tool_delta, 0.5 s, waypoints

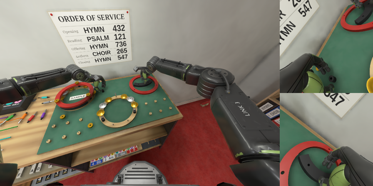R 32 455 578, -1 100 1, -30 -1 96, 28, tips 15 26 124, 23 68 125, 6 68 125, -10 40 66, -21 39 60. L -279 461 496, 0 100 0, -30 -1 -96, 32, tips 15 -24 124, 23 -71 125, 6 -72 125, -10 -40 65, -21 -39 59. Base. Head 0 46. Camera 515, 0 72 70, 100 0 0

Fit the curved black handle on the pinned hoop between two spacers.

R500500500500500500499t500500500i500500500r500500500l499500500 L501499502500500500493t500495500i500504499m500504500r500500500l500500500 B500500500
